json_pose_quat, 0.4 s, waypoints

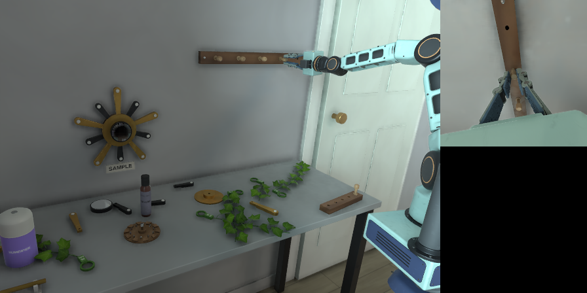R 828 103 538, 96 27 0, 3 -12 -99, 18. Base. Camera -587 801 635, 91 -26 -32, -25 -97 5
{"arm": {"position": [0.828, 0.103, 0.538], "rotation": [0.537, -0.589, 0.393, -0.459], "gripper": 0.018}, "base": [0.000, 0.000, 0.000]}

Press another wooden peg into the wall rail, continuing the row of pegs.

{"arm": {"position": [0.842, 0.108, 0.535], "rotation": [0.537, -0.588, 0.393, -0.459], "gripper": 0.000}}
